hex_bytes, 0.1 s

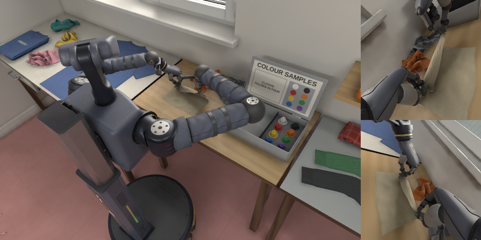R 0 895 989, 0 100 0, -5 0 100, 0, tips 15 41 123, 16 55 124, 7 45 63, -10 43 56, -22 42 51. L -130 950 1123, 0 100 0, -98 0 -20, 0, tips 17 -49 120, 24 -56 124, 5 -55 124, -10 -43 56, -22 -41 51. Base. Camera 1006, -8 75 66, 99 11 0

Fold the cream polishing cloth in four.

8437B68548078087F8FFF80080080080080080080080080080080080080080080081B8228177F88067EBFF9800800800800800800800800800800800800800800800800800800
